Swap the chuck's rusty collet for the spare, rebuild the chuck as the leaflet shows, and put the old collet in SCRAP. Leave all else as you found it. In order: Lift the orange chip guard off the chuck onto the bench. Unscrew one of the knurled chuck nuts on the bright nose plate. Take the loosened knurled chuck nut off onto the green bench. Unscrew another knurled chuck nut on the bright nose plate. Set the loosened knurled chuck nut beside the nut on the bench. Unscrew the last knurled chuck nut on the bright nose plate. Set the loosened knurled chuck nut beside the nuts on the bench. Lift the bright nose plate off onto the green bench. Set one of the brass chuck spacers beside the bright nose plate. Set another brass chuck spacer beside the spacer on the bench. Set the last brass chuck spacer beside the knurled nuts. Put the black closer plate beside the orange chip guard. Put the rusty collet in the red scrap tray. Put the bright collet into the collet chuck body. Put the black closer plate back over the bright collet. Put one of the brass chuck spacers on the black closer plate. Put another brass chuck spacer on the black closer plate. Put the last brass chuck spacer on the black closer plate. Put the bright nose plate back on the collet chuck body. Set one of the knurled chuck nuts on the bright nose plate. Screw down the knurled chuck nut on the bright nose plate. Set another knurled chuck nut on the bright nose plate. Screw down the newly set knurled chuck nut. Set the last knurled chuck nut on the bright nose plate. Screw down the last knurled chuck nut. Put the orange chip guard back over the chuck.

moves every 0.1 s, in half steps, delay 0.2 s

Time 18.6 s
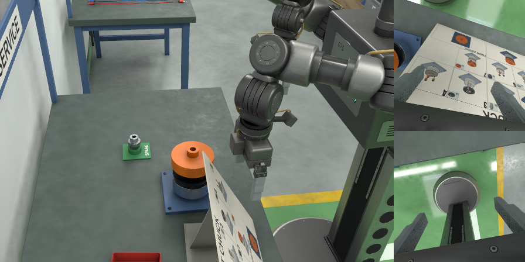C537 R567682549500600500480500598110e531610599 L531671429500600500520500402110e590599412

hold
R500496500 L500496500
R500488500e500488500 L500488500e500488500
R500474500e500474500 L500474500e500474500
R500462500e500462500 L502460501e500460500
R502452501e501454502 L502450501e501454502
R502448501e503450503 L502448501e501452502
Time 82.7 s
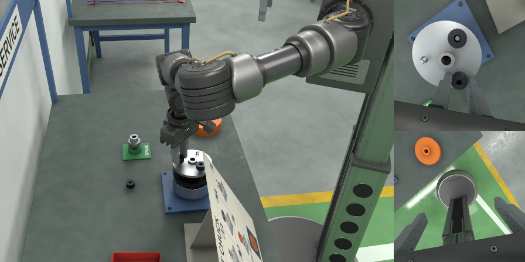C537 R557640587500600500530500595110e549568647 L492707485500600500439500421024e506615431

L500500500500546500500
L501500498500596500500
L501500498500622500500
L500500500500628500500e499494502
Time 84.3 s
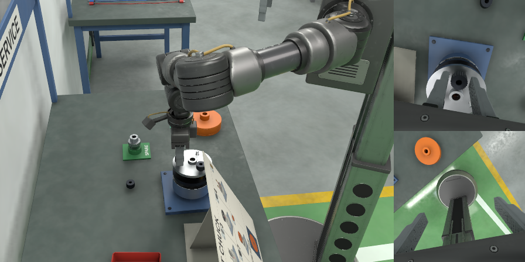C537 R557640587500600500530500595110e549568648 L492707485500600500494500600033e505611432

L502500501500628500500e498492499
L500500500500628500500
L500500500500628500500
L500502500500630500500e498492504
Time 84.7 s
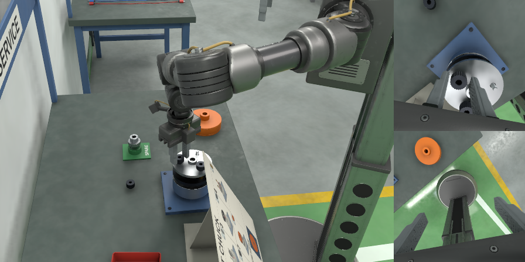C537 R557640587500600500530500595110e549568648 L492707485500600500581500559033e504609433

L500500500500630500500
L500498500500630500500
L502498501501628498500e499490502
L500500500501620498500
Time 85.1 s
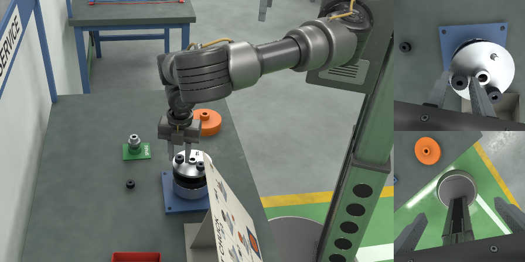C537 R557640587500600500530500595110e549568648 L492707485500600500597500474033e504608434

L500500500500580500500
hold
L500500500500506500500
L500500500
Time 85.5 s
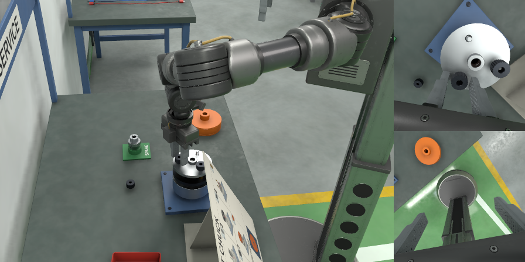C537 R557640587500600500530500595110e549568648 L492707485500600500559500419033e504606434

hold
L502500501500498500484
L500500500500496500500
L500498500500470500500
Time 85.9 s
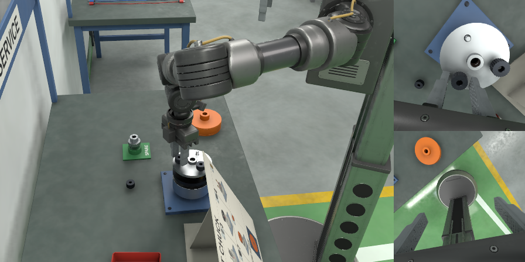C537 R557640587500600500530500595110e549568648 L492707485500600500558500419033e504606434

L500498500500424500500
L500498500500388500500e502502496
L500498500500374500500
L500498500500370500500
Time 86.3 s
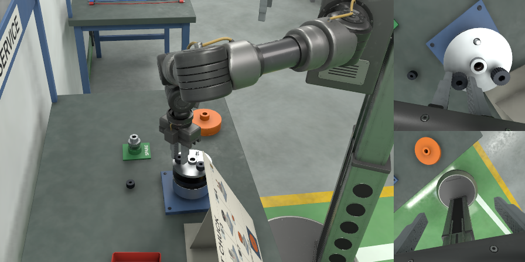C537 R557640587500600500530500595110e549568648 L492707485500600500575500434024e504607434

L500498500500370500500
L500498500500372500500e502504501
L500498500500370500500
L500498500500372500500
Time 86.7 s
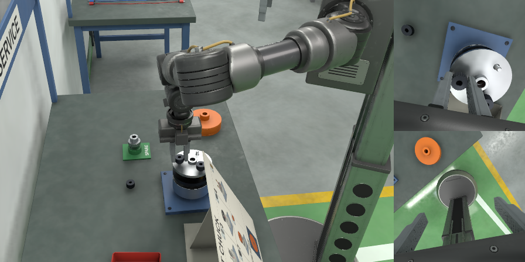C537 R557640587500600500530500595110e549568648 L492707485500600500596500527024e504609433

Re501500498 L502498501500372500500e501506498
L502498501500372500500
L502498501500372500500
Re500500500 L502498501500372500500e501504498
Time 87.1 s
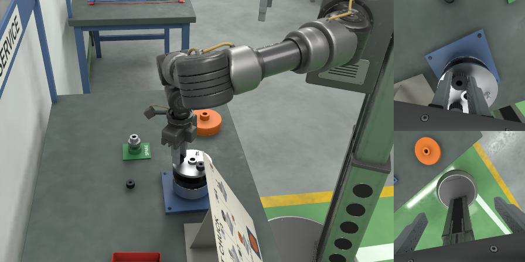C537 R557640587500600500530500595110e549568647 L492707485500600500549500587024e505610433

L502498501500370500500
L502498501500370500500
L502498501500370500500
L502498501500372500500e501506498
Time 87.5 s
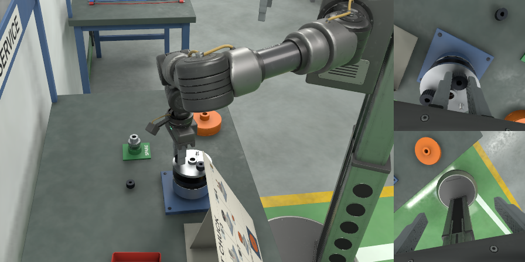C537 R557640587500600500530500595110e549568648 L492707485500600500464500593024e505611432

L502498501500372500500
L502498501500370500500e500504500
L502498501500370500500
L501498503500372500500
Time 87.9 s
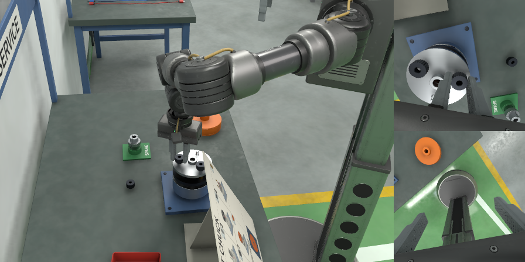C537 R557640587500600500530500595110e549568648 L492707485500600500402500519024e505613432

L501498503500372500500e500504500
L501498503500370500500
L499498502500370500500
L499498502502398501514e501500498
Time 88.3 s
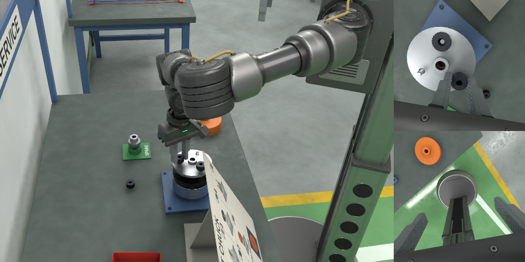C537 R557640586500600500530500595110e549568648 L492707485500600500416500445024e505614431

L499498502502448501509
L500498500500512500500
L500500500500574500500
L500502500500612500500
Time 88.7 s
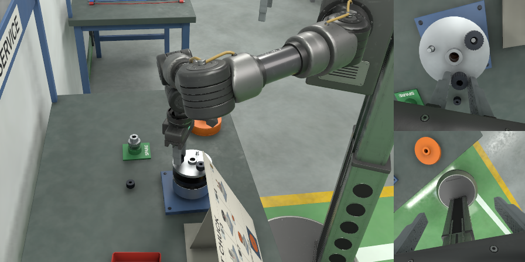C537 R557640587500600500530500595110e549569648 L492707485500600500468500405034e506614431

L501502498500626500500
L503500499500630500500e498490504
L502500501500630500500
L499498502500630500500
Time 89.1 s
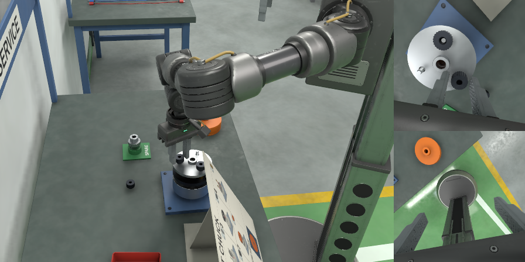C537 R557640587500600500530500595110e549568648 L492707485500600500418500443033e505614431

L500500500500628500500
L500500500500628500500e498488504
L501500498500630500500
L500500500500630500500
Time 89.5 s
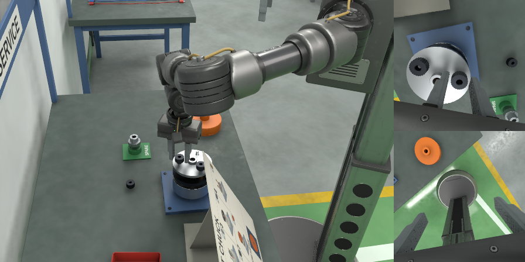C537 R557640587500600500530500595110e549568647 L492707485500600500404500528033e505613432

L500500500500628500500
L500500500500628500500
L500500500502628501500e500490500
L500500500502628501500
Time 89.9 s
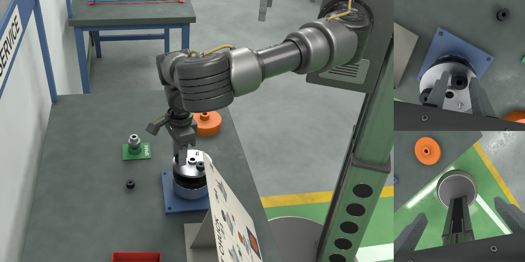C537 R557640587500600500530500595110e549568647 L492707485500600500472500596033e505611432

L500498500500630500500
L502498501500630500500
L502500501500630500500e496490507
L500500500500628500500
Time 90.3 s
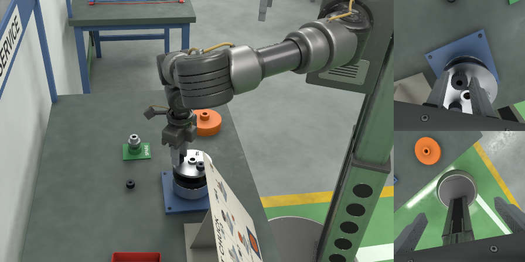C537 R557640587500600500530500595110e549568648 L492707485500600500557500582033e505610433

L500500500500630500500
L500500500500628500500
L500500500500628500500e497490505
L500500500500628500500
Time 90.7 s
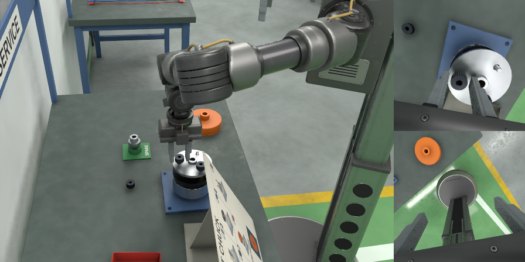C537 R557640587500600500530500595110e549568648 L492707485500600500598500518033e504608434

L500500500500630500500
L499500502501602498484
L500500500
L500500500500486500500
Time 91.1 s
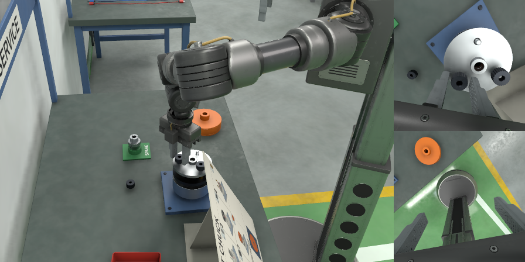C537 R557640587500600500530500595110e549568648 L492707485500600500569500428033e504607434

L503500499500426500500e501498498
L500498500500388500500
L500498500500372500500
L500498500499370502500
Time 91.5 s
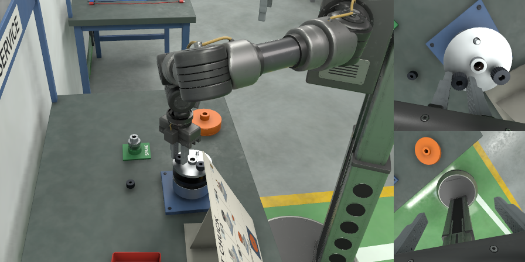C537 R557640587500600500530500595110e549568648 L492707485500600500575500434025e504607434

L500498500499370502500e502504496
L500498500500372500500
L500498500500370500500
L500496500499370502500
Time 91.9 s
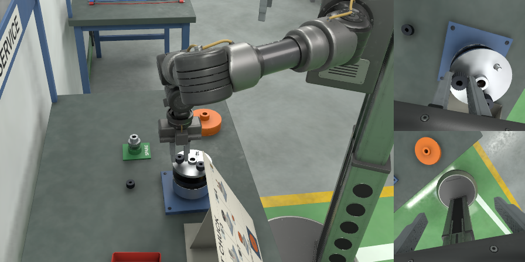C537 R557640587500600500530500595110e549568648 L492707485500600500596500527025e504608433

Re502500501 L502496501500370500500e501502498
L502496501500370500500
L502494501500372500500
L502494501500370500500
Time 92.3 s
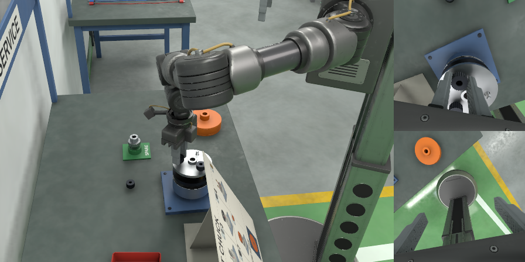C537 R557640587500600500530500595110e549568648 L492707485500600500539500592025e505610433

Re500500500 L502494501500370500500e500500500
L502494501500372500500
L502494501498370499500
L502494501498372499500
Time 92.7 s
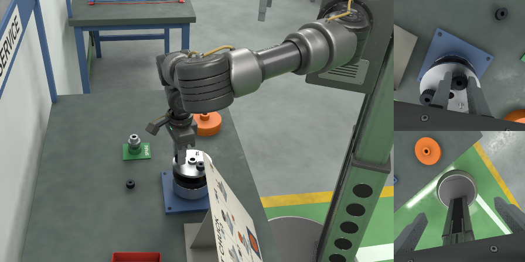C537 R557640587500600500530500595110e549568648 L492707485500600500453500588025e505611432

L502494501500372500500e501502498
L500494500500372500500
L500494500500372500500
L502494501500372500500
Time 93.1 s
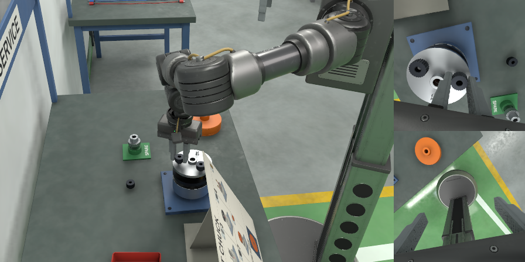C537 R557640587500600500530500595110e549568648 L492707485500600500402500519025e505612432

L502494501500370500500e501500498
L502494501500370500500
L500498500500372500500
L500500500500398500500
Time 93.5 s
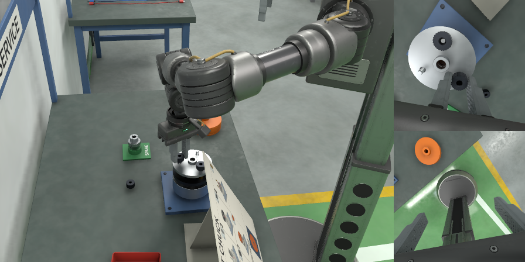C537 R557640587500600500530500595110e549568648 L492706485500600500423500436025e506614431

L500500500500446500500
L502500501500482500500
hold
hold
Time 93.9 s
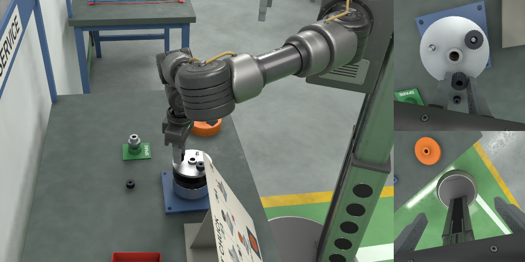C537 R557640587500600500530500595110e549568648 L492706485500600500471500404025e506615431

L500500500
hold
Re501500498 L500486500500504500500e499482502
L500464500500508500500e498458499
L489454499500530500500e499454502
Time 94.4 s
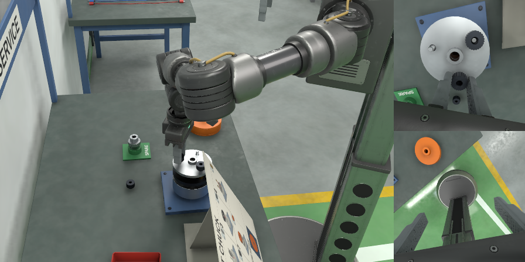C537 R557640587500600500530500595110e549568648 L492706485500600500471500404025e506615431

L473466496498560499500e497468501
L456488494498582499500e494482508
L446508491500590500500
L444522491500592500500
